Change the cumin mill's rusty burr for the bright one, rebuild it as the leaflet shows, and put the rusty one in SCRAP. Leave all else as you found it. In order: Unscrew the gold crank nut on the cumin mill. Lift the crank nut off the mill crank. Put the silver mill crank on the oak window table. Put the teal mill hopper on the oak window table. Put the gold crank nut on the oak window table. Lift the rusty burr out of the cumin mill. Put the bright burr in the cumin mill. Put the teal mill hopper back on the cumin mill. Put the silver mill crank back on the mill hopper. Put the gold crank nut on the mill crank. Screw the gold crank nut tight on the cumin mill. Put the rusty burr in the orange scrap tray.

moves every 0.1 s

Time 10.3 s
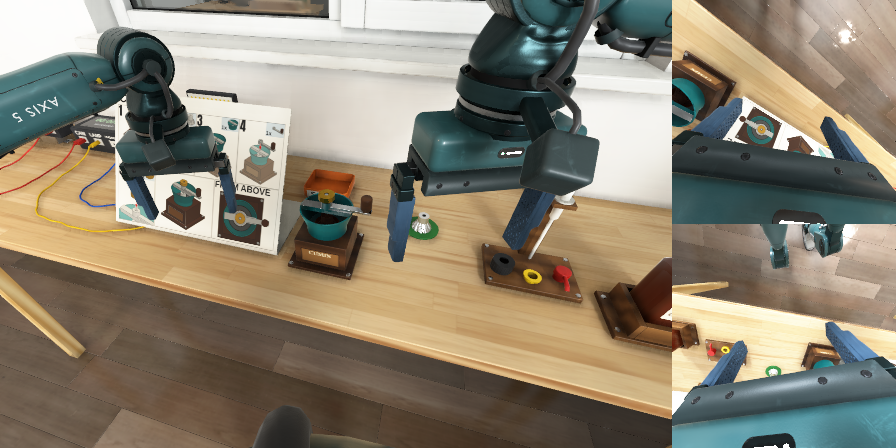C541 R528557306501600500401501487110e602513297 L444580347500600500401500487110e397537289 E492541

hold
L500495500
L500486500
L500473500
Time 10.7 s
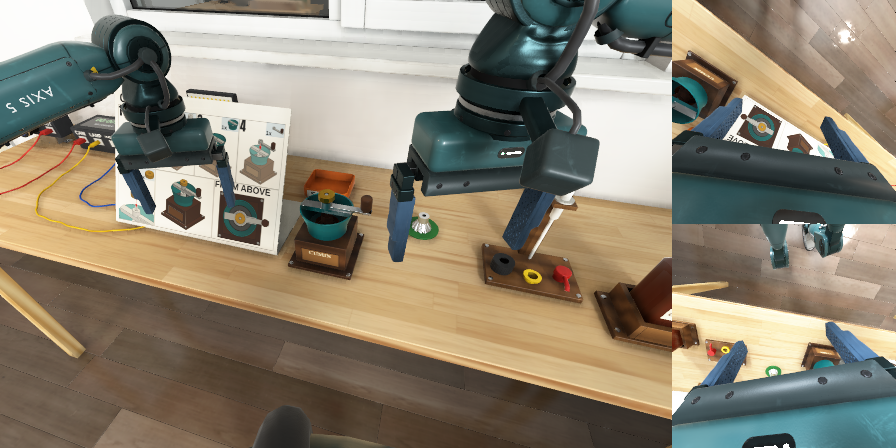C541 R528557306501600500401501487110e602513297 L444576347500600500401500487110e397535289 E492541

L501462500e505476500
L501454500e507467499
L500450499e509460496
L500451499e511458494
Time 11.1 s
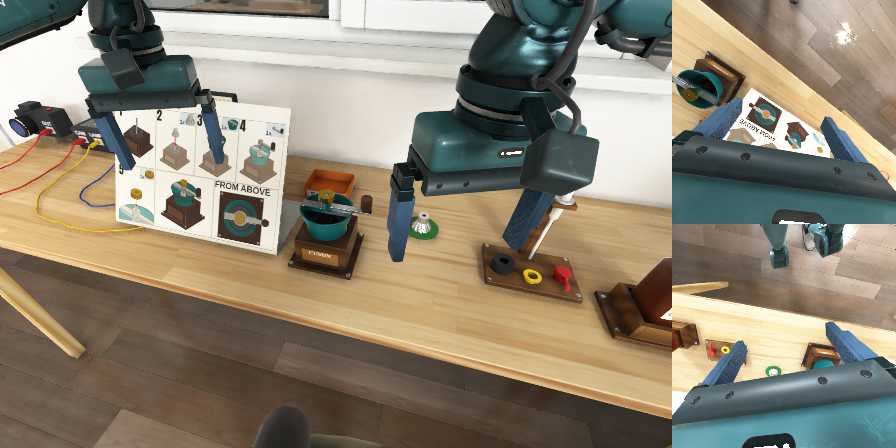C541 R528557306501600500401501487110e602513297 L444555347500600500401500487110e400522289 E492541

L500453500e513462494
L500463500e512471495
L500475500e509480496
L500486500e506489497
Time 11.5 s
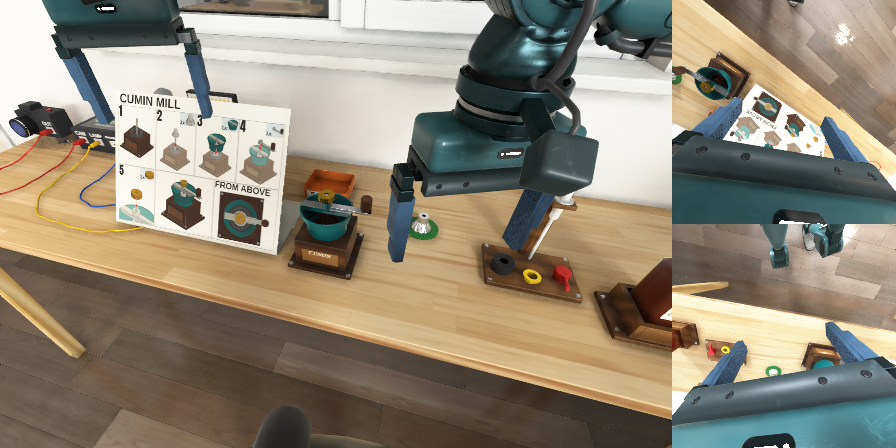C541 R528557306501600500401501487110e602513297 L444541347500600500401500487110e405509287 E492541

L500494500
hold
hold
hold
B502501496
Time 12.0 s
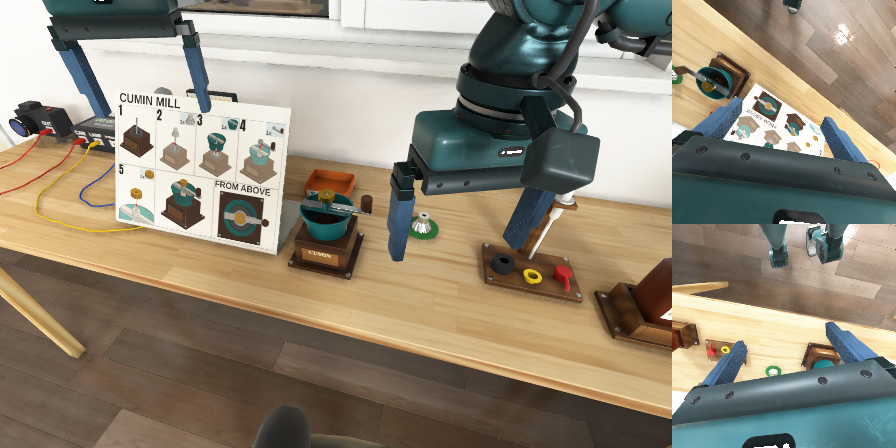C541 R528557306501600500401501487110e602513297 L444540347500600500401500487110e406507286 E492541

B509504486
B517508472
B525512458
B532514447
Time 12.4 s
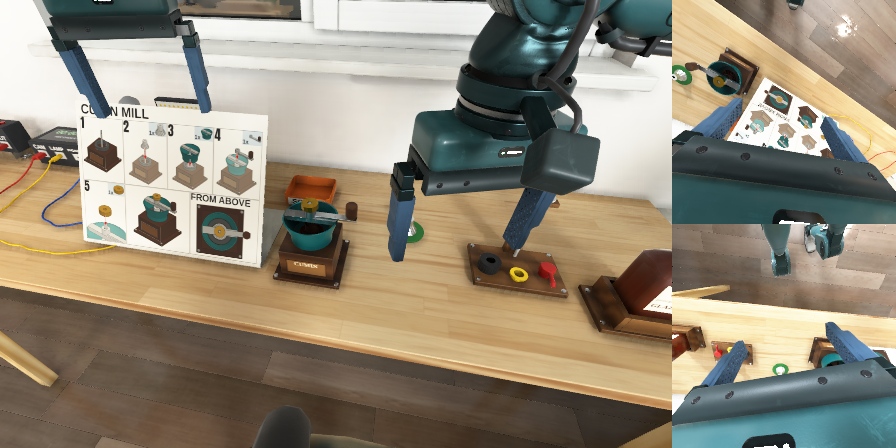C541 R528557306501600500401501487110e602513297 L444540347500600500401500487110e405507286 E492541

B538516438
B542517432
B544518429
B543518429
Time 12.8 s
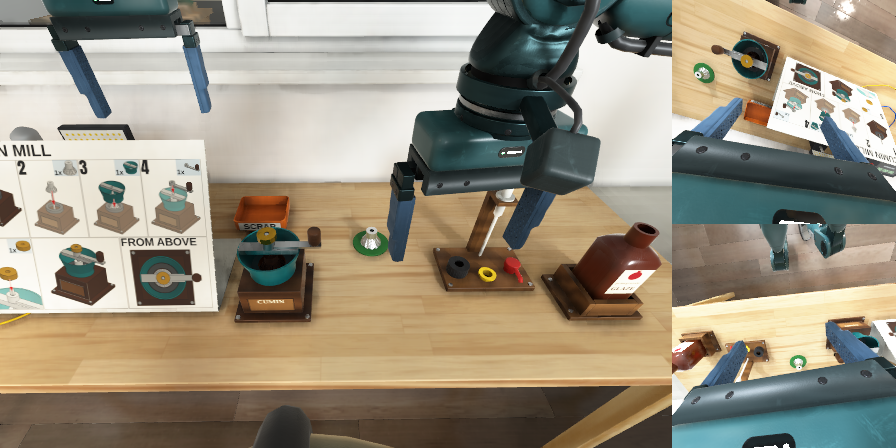C541 R528557306501600500401501487110e602513297 L444540347500600499401500487110e406507286 E492541

B541517431
B538516438
B533514446
B526511456
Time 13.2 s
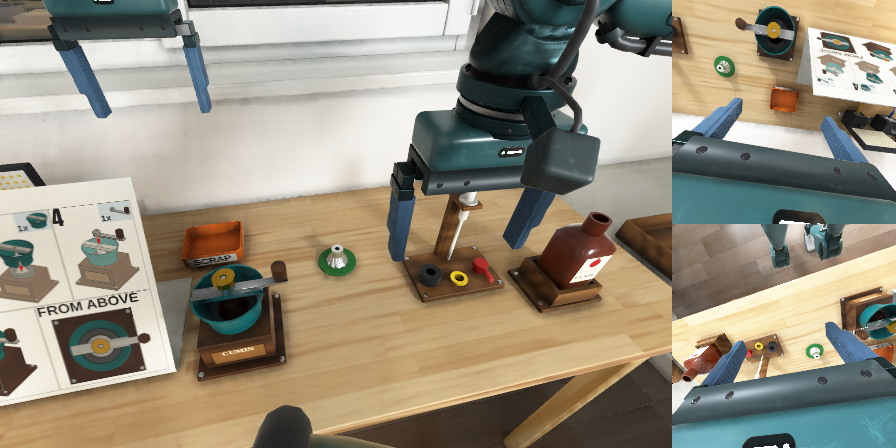C541 R528557306501600500401501487110e602513297 L444540347500600499401500487110e406507283 E492541

B518508469
B510505483
hold
hold
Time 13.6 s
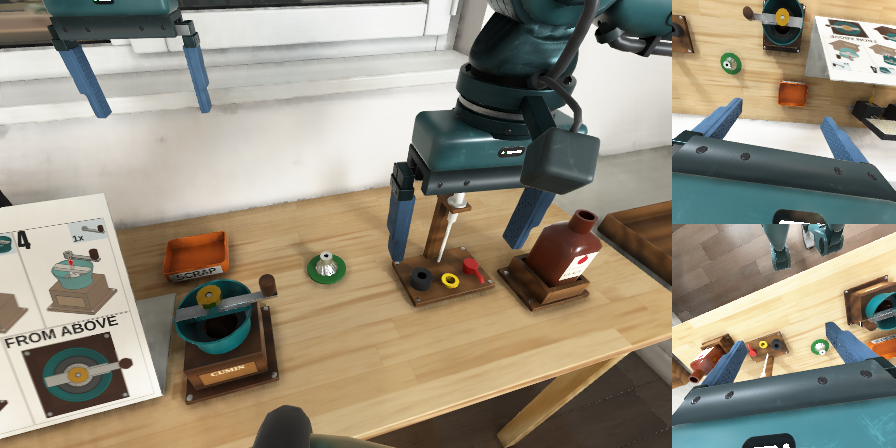C541 R528557306501600500401501487110e602513297 L444540347500600499401500487110e406507286 E492541

hold
hold
hold
hold
hold
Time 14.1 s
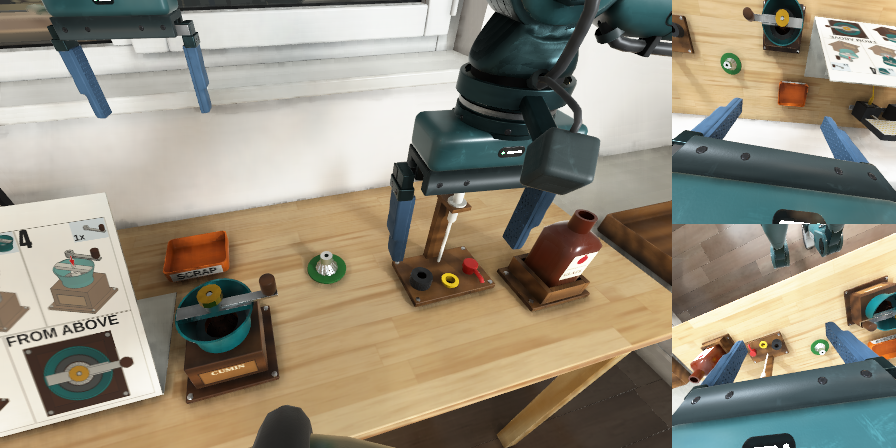C541 R528557306501600500401501487110e602513297 L444540347500600500401500487110e406507286 E492541

R492499501500504500460 L495502493500500500460
R483498503500508500460 L489505484500500500460
R473498504500512500460 L481509474500500500460
R465500505500515500460 L475514466500500500460
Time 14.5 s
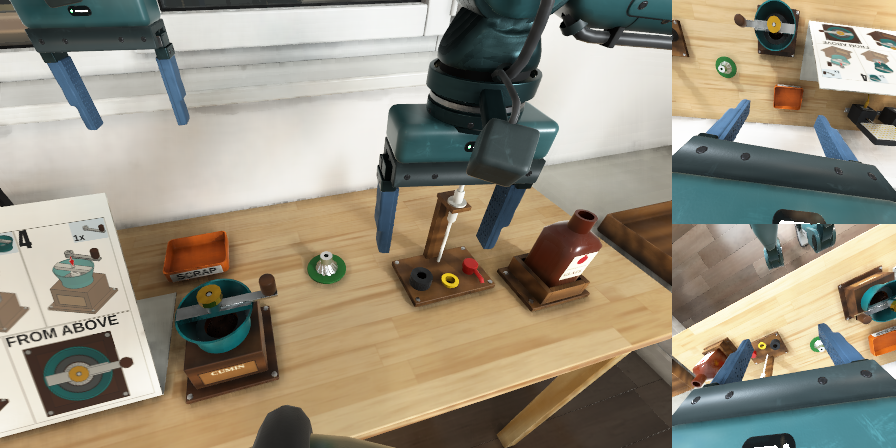C541 R521556307500600500400500498087e596510300 L439542340500600500401500487086e397509281 E492541

R461502506500517500467 L471518461500500500462
R460503506500517500500e462486512 L470520459
R460503506500517500500 L470521459
R461503506500518501500 L470521458
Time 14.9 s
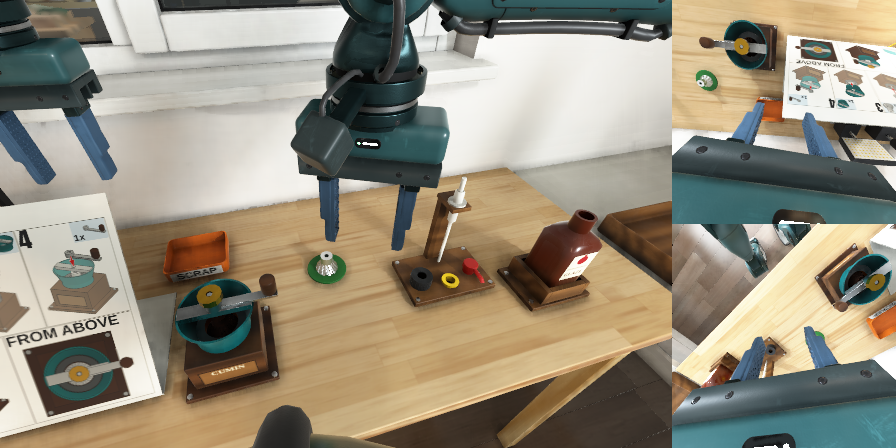C541 R506557309501600500402501521055e579505306 L428549325500600500401500487054e380516266 E492541

R461504506500518501500 L470521458
R461505506501517500500 L471521458e474520455
R460505505501517500500 L471522458e478521453
R460506505500517501500 L471523458e482524452
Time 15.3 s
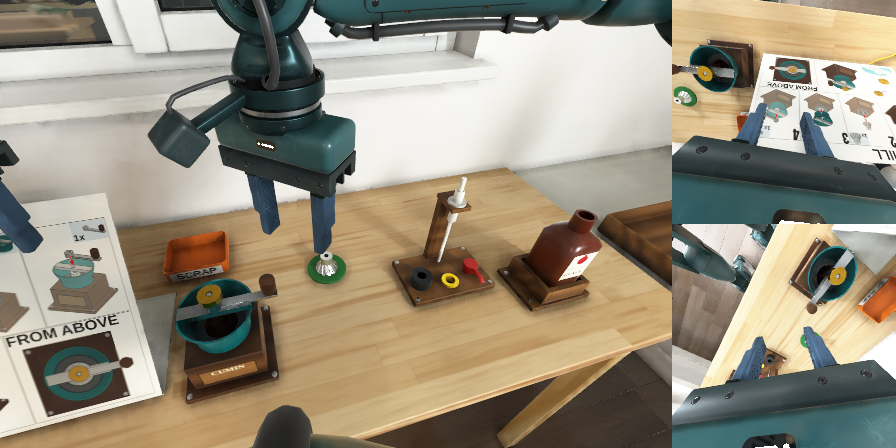C541 R488559312501600500412501547054e561502309 L415559306500600500401500487048e368525246 E492541

R461508505500517501500 L472524459e486527451
R462510504500518501500 L472525460e490529449
R464515503500518500500 L473524462
R466520504500517500500 L476522465
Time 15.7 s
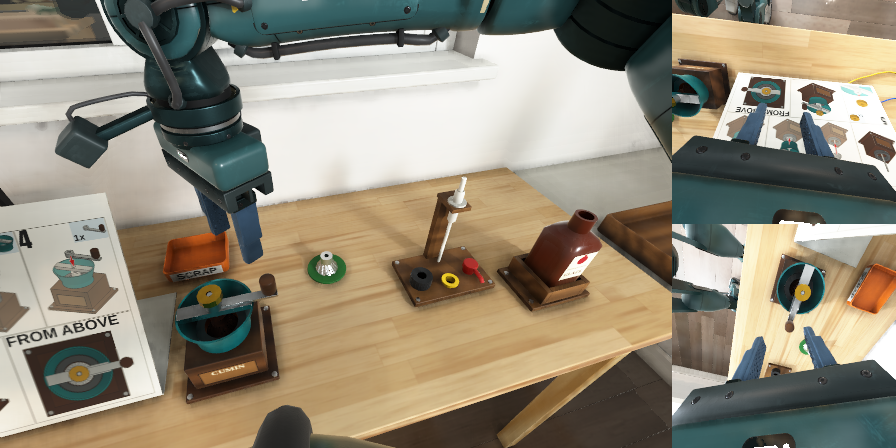C541 R469564314501600499430501571054e544503309 L401571286500600500401500487048e364537224 E492541

R470525505501517501500 L483518474
R475527504501516501500 L489513484
R485523503500513500500 L495506493
R493518502500512500500
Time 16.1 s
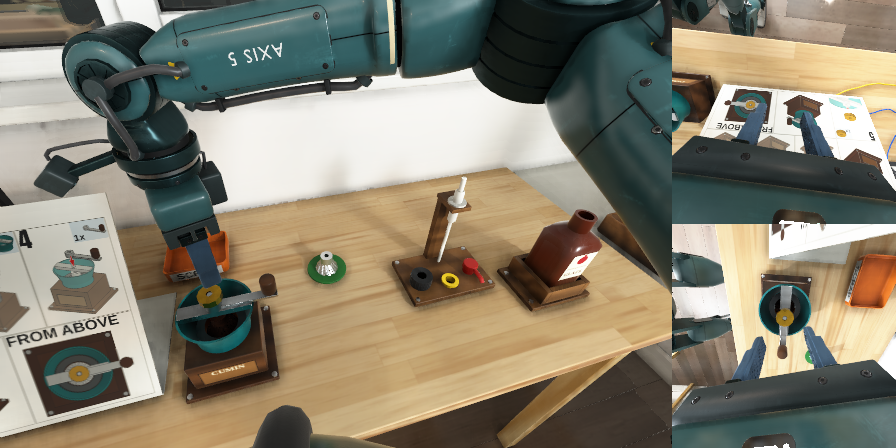C541 R458575315501600500449501586054e533509309 L395576278500600500401500487048e365543213 E492541

R498510501500525501500e497496497 L500500500
R500503500500540501500
R500499500500547500500
R500500500500549500500
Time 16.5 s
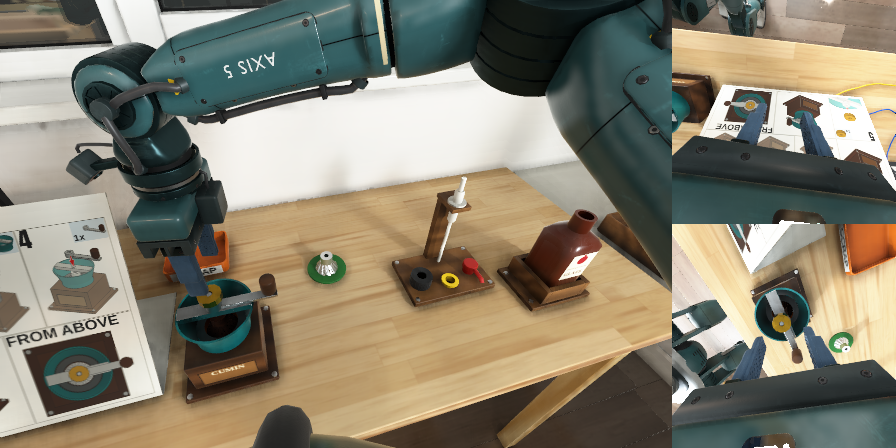C541 R458578316500600500500500600054e531506307 L395576278500600500401500487048e365543213 E492541

R500500500500549500500
R500500499500548500500
R500499500500549499500
R500500500499549499500e493487489
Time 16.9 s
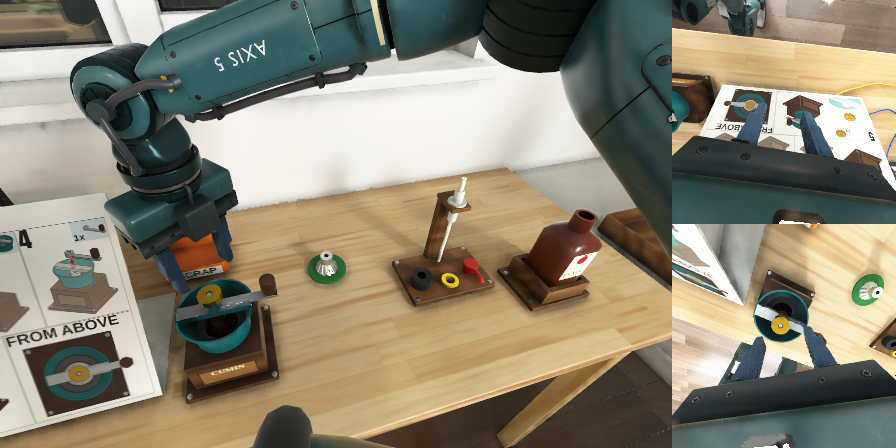C541 R458578315500600500560500580054e529501303 L395576278500600500401500487048e365543213 E492541

R500500500499549500500
R500500501500548500500
R500500500500548500500
R500499500500549500500e497495494
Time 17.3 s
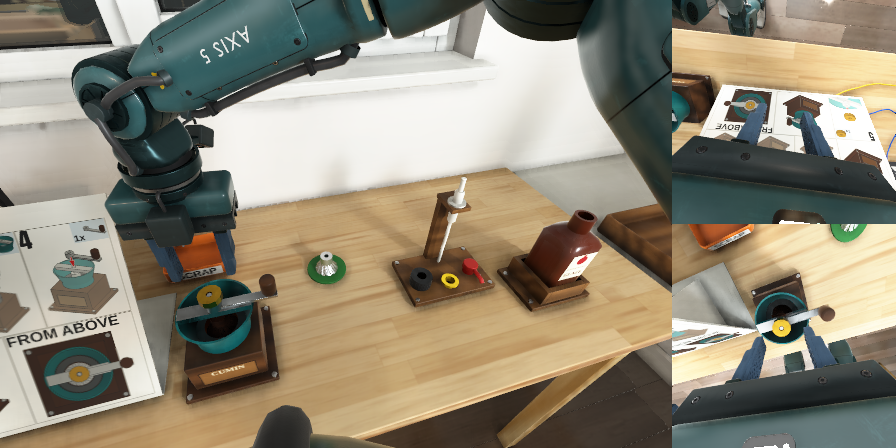C541 R458578316500600500600500508054e527496299 L395577278500600500401500487048e365543213 E492541

R500500500500549499500e500500499
R500500500500548499500e499499499
R500500500500548500500e500499499
R500500500500545500500e501500500
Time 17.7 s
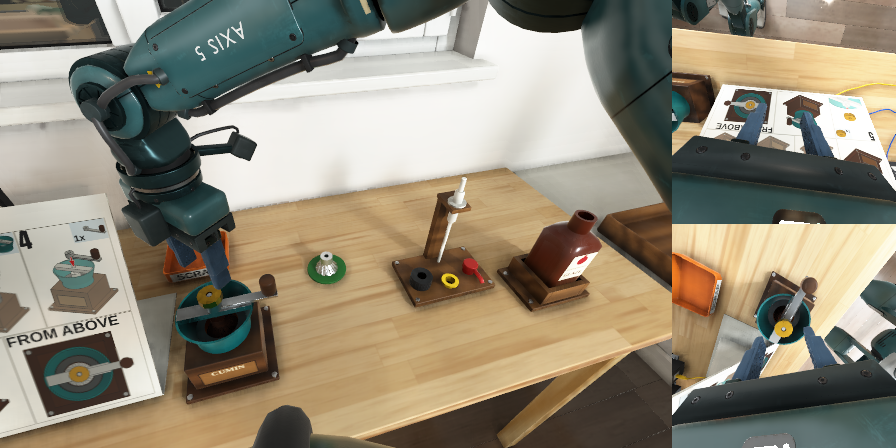C541 R458578316500600500578500438054e526496298 L395577278500600500401500487048e365543213 E492541

R500500500499528500500
hold
R500500500500501500500
hold
R500501500
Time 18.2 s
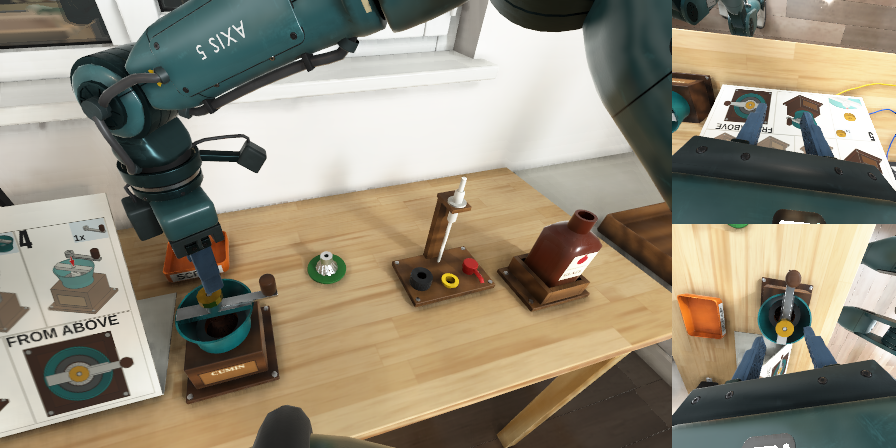C541 R458578316500600500560500420054e526496298 L395577278500600500401500487048e365543213 E492541

R499507499
R498515499
R498521499e497513508
R498524498500500500490e498518512
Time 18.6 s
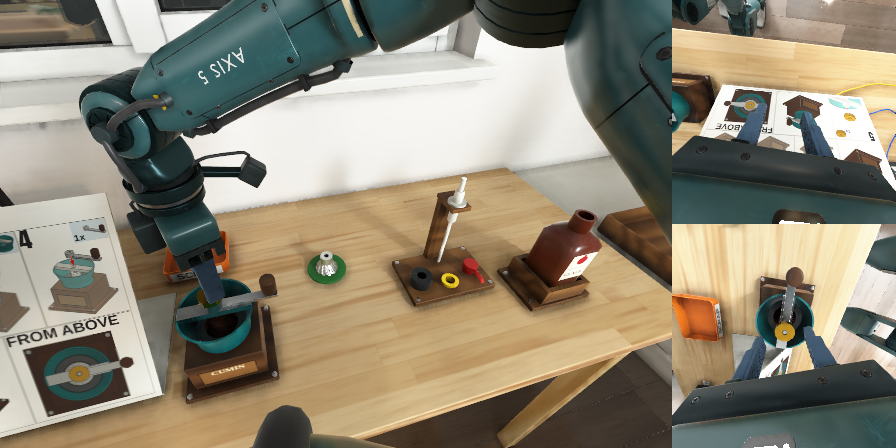C541 R457582315500600500561500420054e525499300 L395577278500600500401500487048e365543213 E492541

R498521499e497515509
R499515500
R500508500
hold
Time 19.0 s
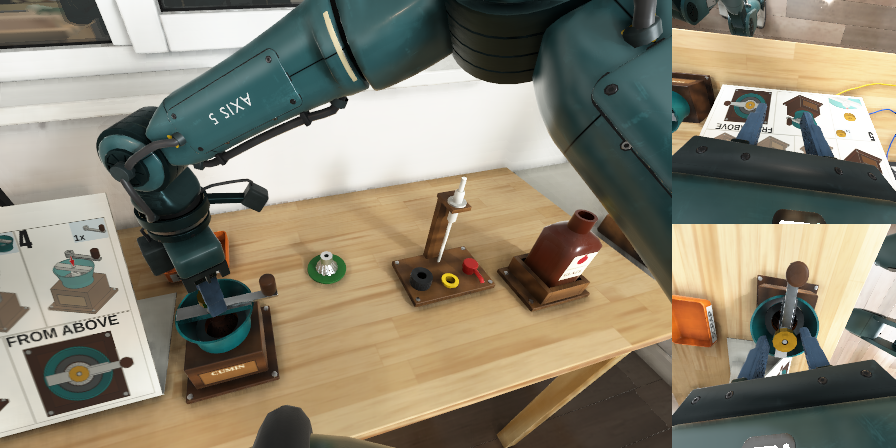C541 R456591315500600500561500420044e524503302 L395577278500600500401500487048e365543213 E492541

hold
R500500500500500500460
R500500500500500500460
R500500500500500500460
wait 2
R500500500500500500460
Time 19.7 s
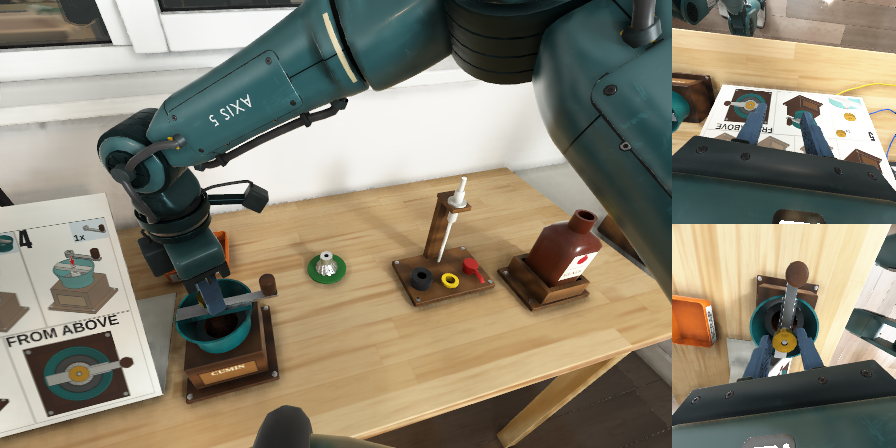C541 R456591315500600500561500420031e524503302 L395577278500600500401500487048e365543213 E492541

hold
hold
hold
hold
R500500500500478500500
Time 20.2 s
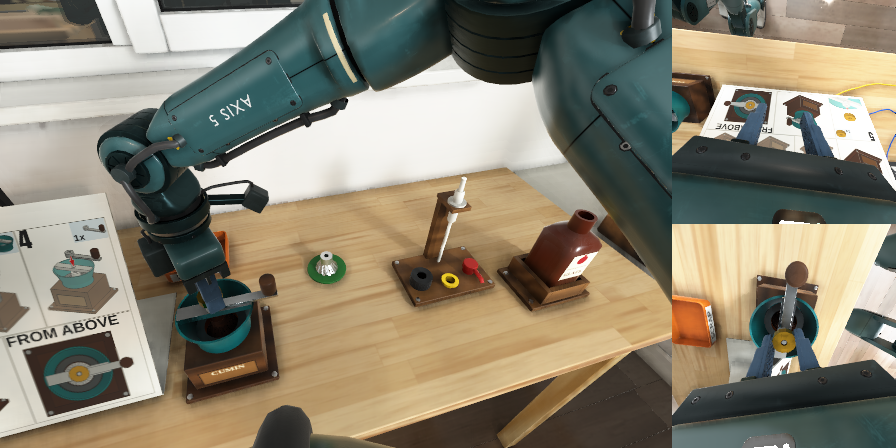C541 R456591315500600500564500423029e524503302 L395577278500600500401500487048e365543213 E492541

R500500500500455500500
R500500500500448500500
R500500500500448500500
R500500500500448501500
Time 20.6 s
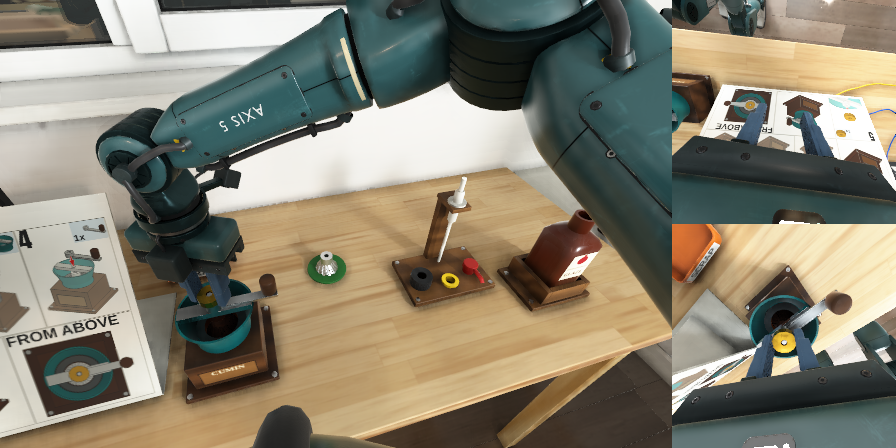C541 R456591315501600500600499492029e527508306 L395577278500600500401500487048e365543213 E492541

R500500500500448501500
R500500500500448501500
R501499500500448501500
R501499500500448501500e505507505
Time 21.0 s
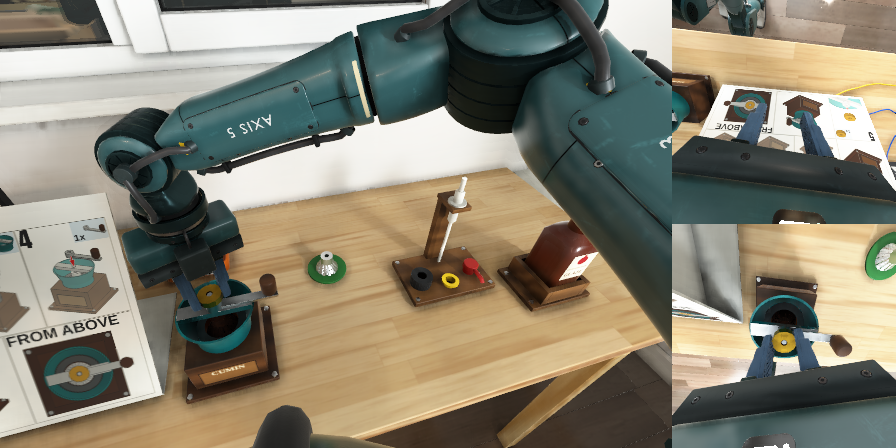C541 R456591315501600500582499558029e529514310 L395577278500600500401500487048e365543213 E492541

R501499500500447501500
R501499500500447501500
R501499500500448501500
R501499500500448501500
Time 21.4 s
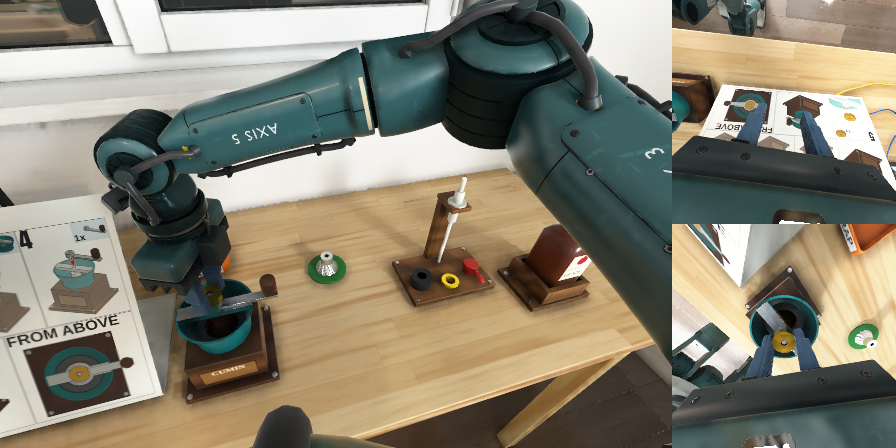C541 R456591315501600501515499599029e530518312 L395577278500600500401500487048e365543213 E492541

R501499501499448501500
R501499501499448501500
R501499501500448501500e503507503
R501499501500448500500
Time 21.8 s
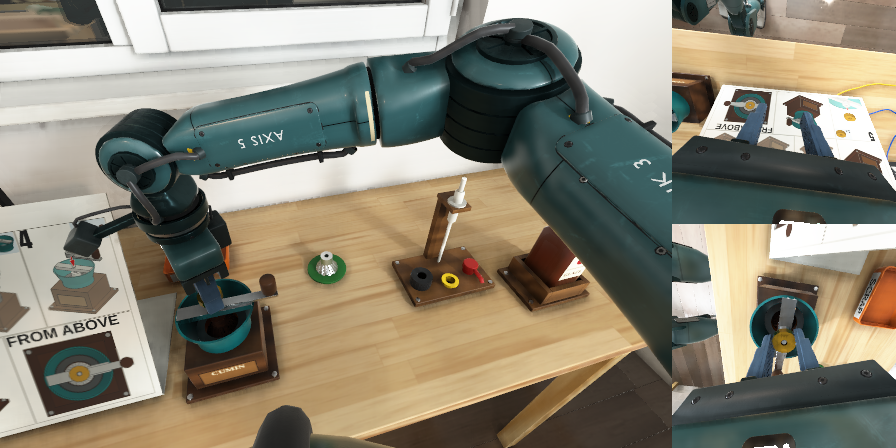C541 R456591315500600500432500573029e531522313 L395577278500600500401500487048e365543213 E492541

R501499501500448500500
R501499501500448500500
R501499502500447501500e502504502
R501499502500448501500
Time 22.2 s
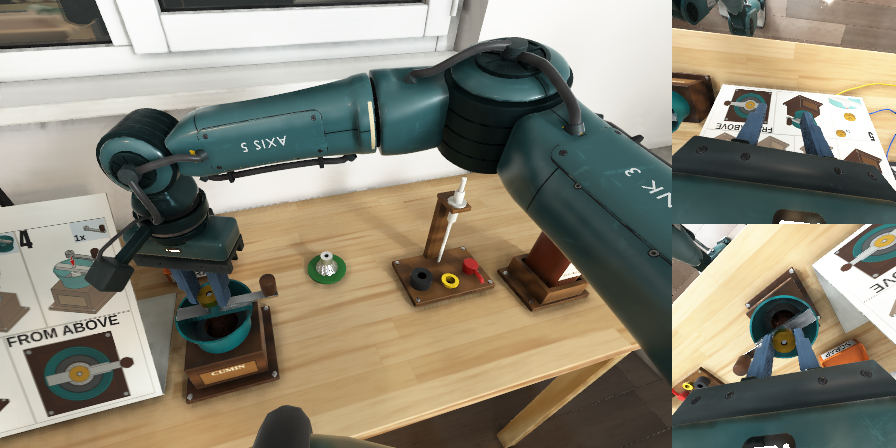C541 R456591314500600500401500512029e531525314 L395577278500600500401500487048e365543213 E492541

R501499502500448501500
R500499502500448501500
R500499502500448501500
R500499502500448501500
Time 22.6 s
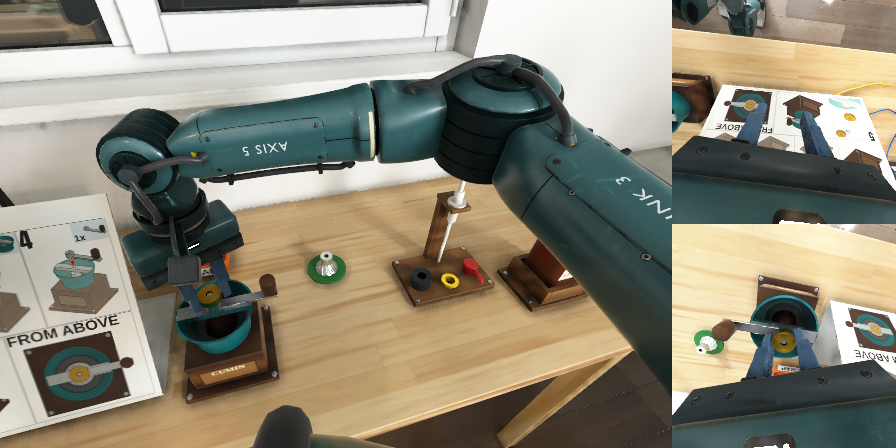C541 R457591315501600500429500430029e531528315 L395577278500600500401500487048e365543213 E492541

R500499502500452501500
R500499501500470501500
hold
R500499501500498501500
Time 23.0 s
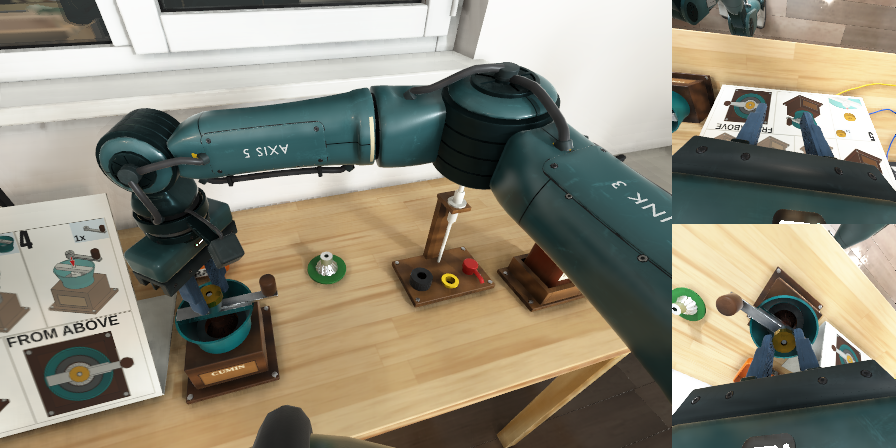C541 R457591315501600500459500409029e532530315 L395577278500600500401500487048e365543213 E492541

hold
hold
R500499501500501501510
hold
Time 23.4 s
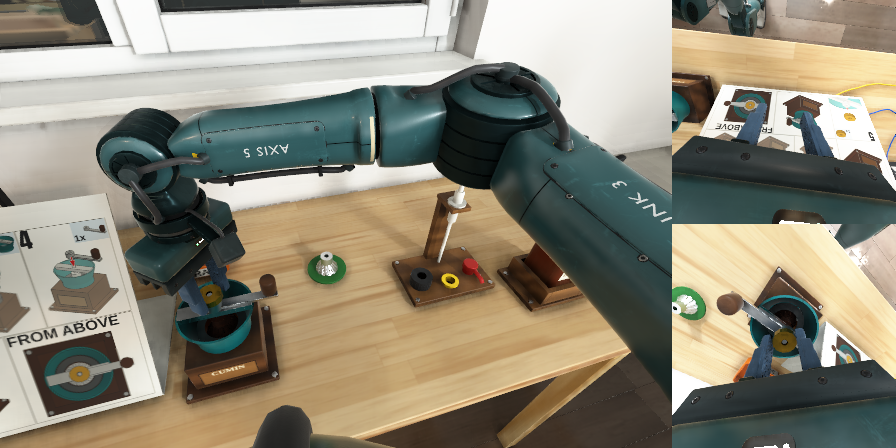C541 R457591315501600500459501409037e532530315 L395577278500600500401500487048e365543213 E492541

hold
hold
R499500500500504500500
R499500500500523500500e499493498
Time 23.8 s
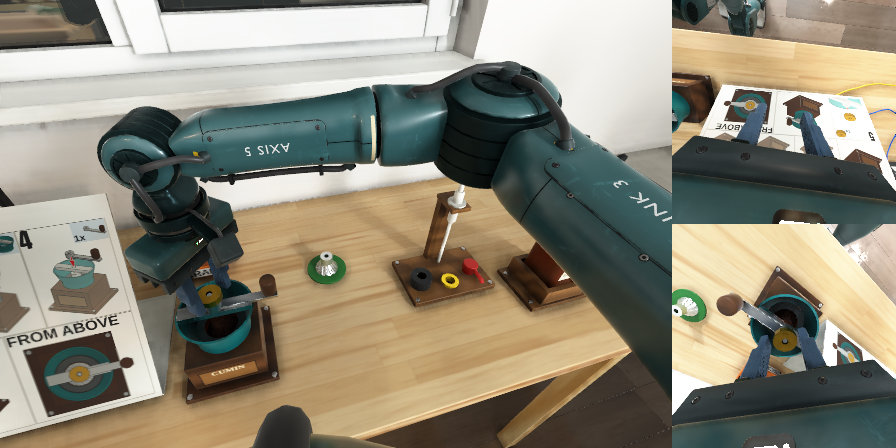C541 R457590315500600500457500410039e532530315 L395577278500600500401500487048e365543213 E492541

R500500500500544500500
R500500499500553500500
R500500500500554500500
R500500500499554500500
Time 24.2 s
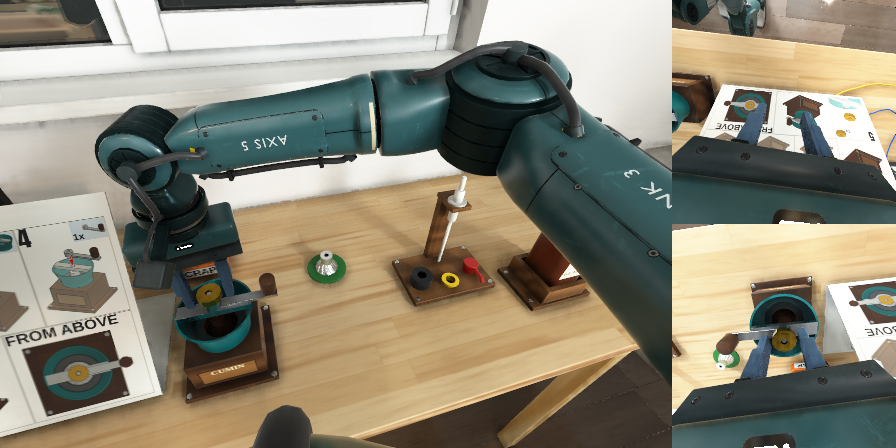C541 R456590315500600500404500472039e531526314 L395576278500600500401500487048e365543213 E492541

R500500500499555500500
R500500500500555500500
R500500500500555500500
R500500500500554500500
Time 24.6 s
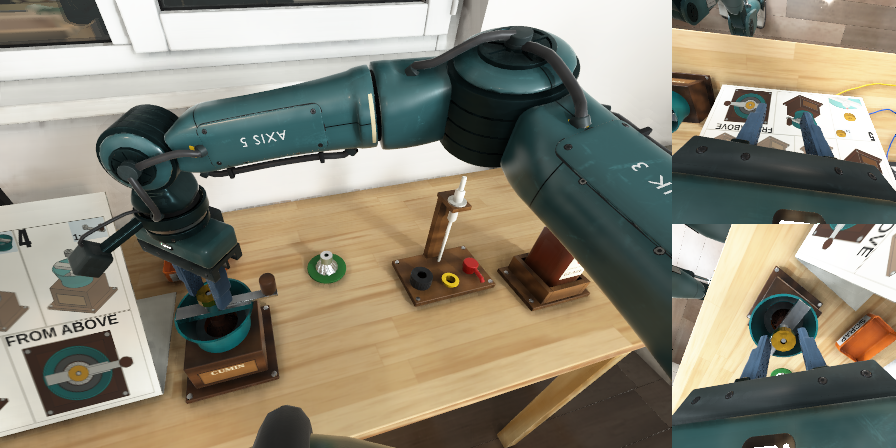C541 R456590315500600500415500553039e531523314 L395576278500600500401500487048e365543213 E492541

R500500500500554500500
R500500500499554500500
R500500500499555500500
R500500500500555499500e497489496
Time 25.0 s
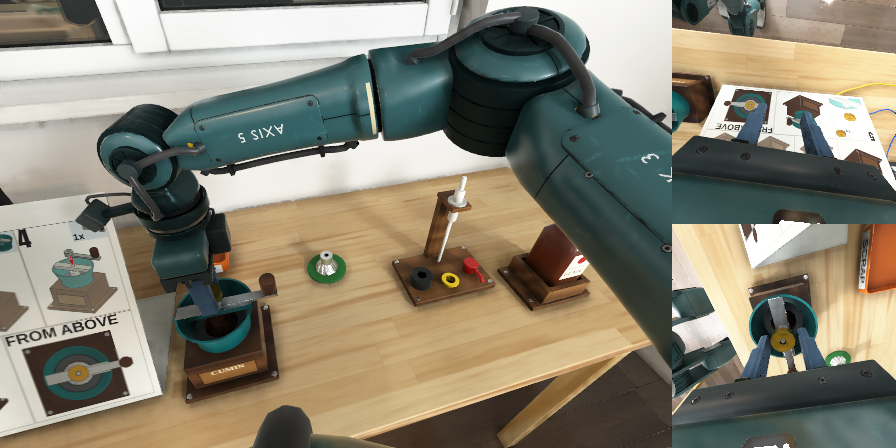C541 R456590315500600500483500598039e531520313 L395576278500600500401500487048e365543213 E492541

R500500499500554499500
R500500500500555500500
R500500500500555500500
R500500500500554500500
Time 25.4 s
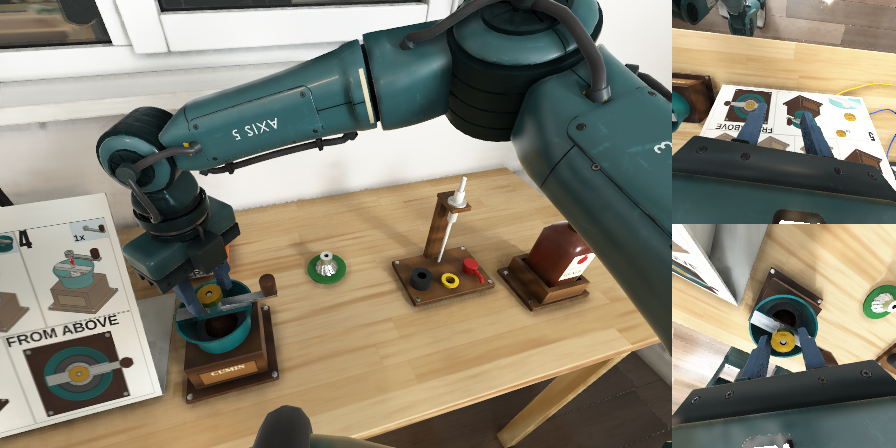C541 R456590315500600500562500579039e529516311 L395577278500600500401500487048e365543213 E492541

R500500500500554500500e496488494
R501500500500554500500
R500500500500554500500
R500500500499555500500
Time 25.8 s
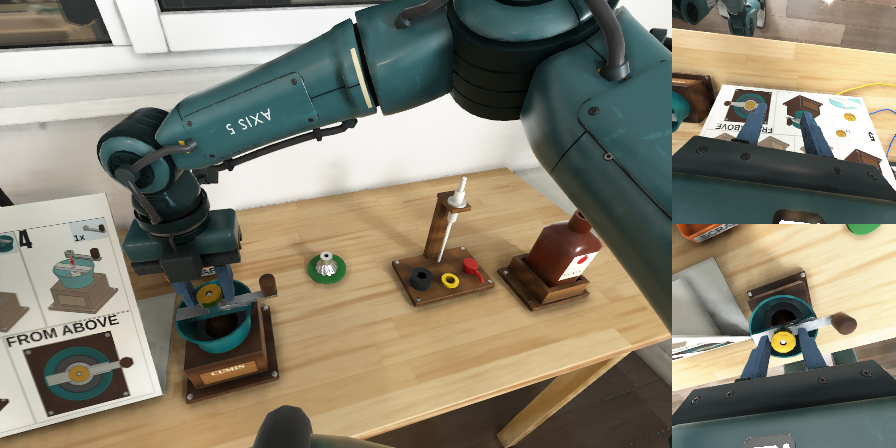C541 R456590315500600500598500518039e528511308 L395577278500600500401500487048e365543213 E492541

R500499500499555500500
R500500500500555499500
R500500500500555499500
R500500500500554500500
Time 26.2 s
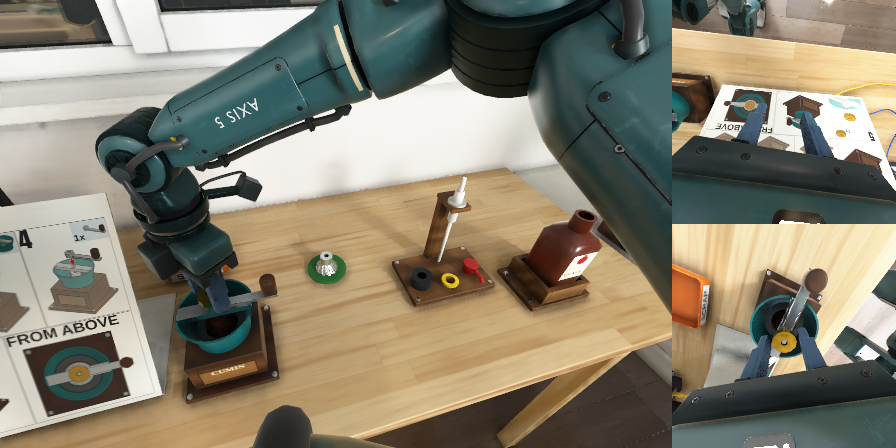C541 R457590315500600500572500431039e526506305 L395577278500600500401500487048e365543213 E492541

R500500500500550500500e492487488
R500500500499531500500
hold
R500500500500501500500
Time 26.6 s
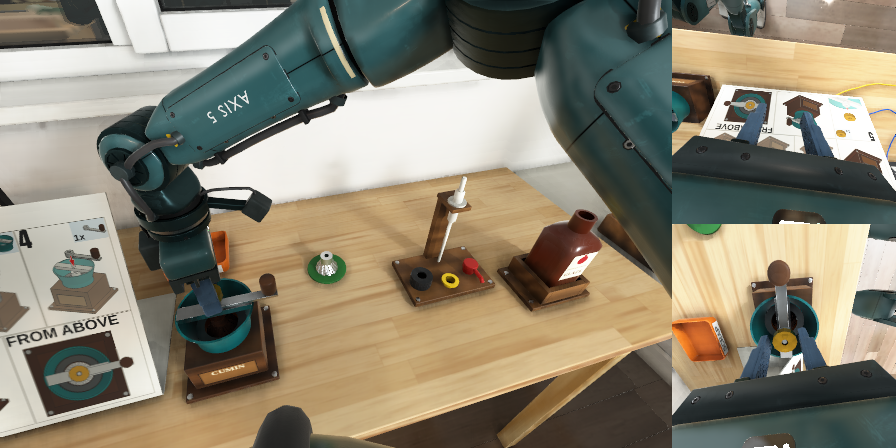C541 R456590315500600500541500409039e524502301 L395576278500600500401500487048e365543213 E492541

R500500500
R500500500500500500461
hold
hold
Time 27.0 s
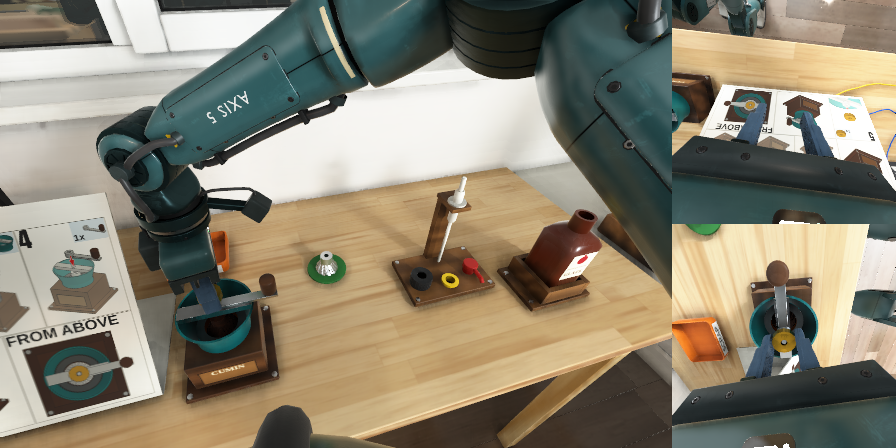C541 R456590315500600500541500409030e523502301 L395576278500600500401500487048e365543213 E492541

hold
R500500501500496500500
R500500500500477500500
R500500500501456500500
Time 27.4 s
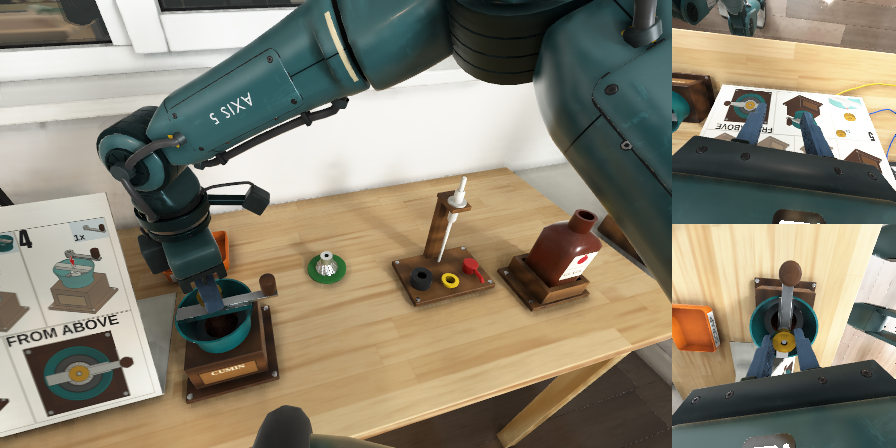C541 R457590315500600500562500422029e524503302 L395576278500600500401500487048e365543213 E492541

R500500500501447500500
R500500500500446501500
R500500500500446501500
R500500500500445501500
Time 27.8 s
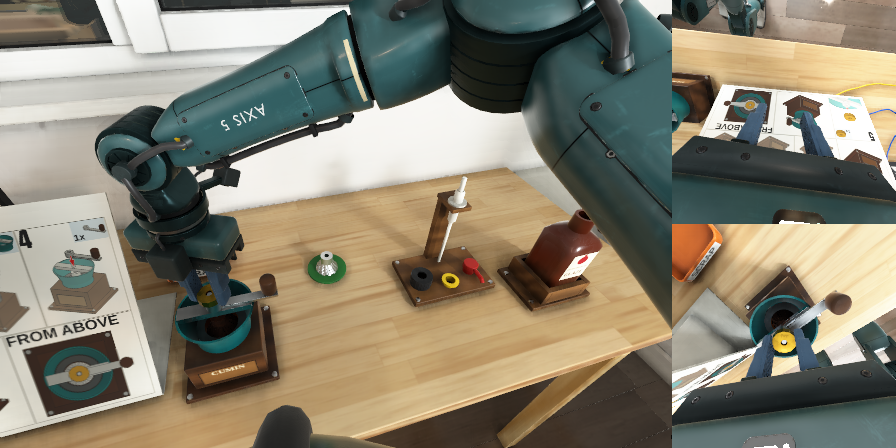C541 R456590315501600500600499493029e527509307 L395576278500600500401500487048e365543213 E492541

R500500500500446501500
R500500500500446501500e506509506
R501500500500446501500
R501500500500446501500
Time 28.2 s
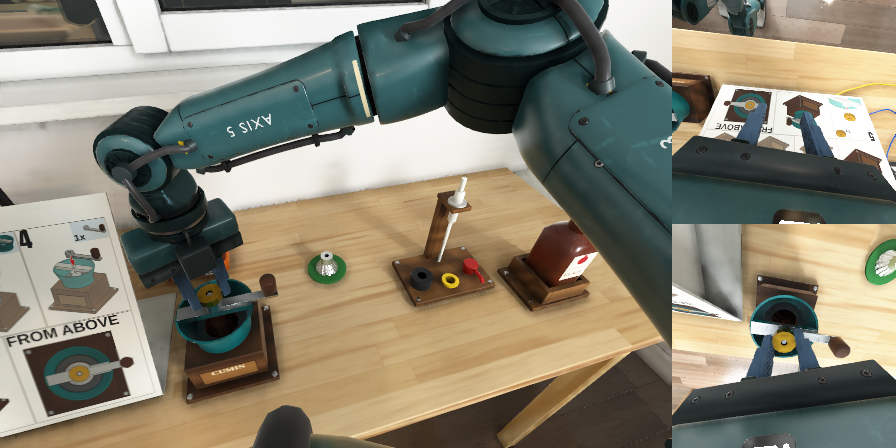C541 R456590315501600500572499569029e529514310 L395577278500600500401500487048e365543213 E492541

R501500500500446501500
R501500500500446501500
R501500500499445501500
R501500500499445501500e504508504
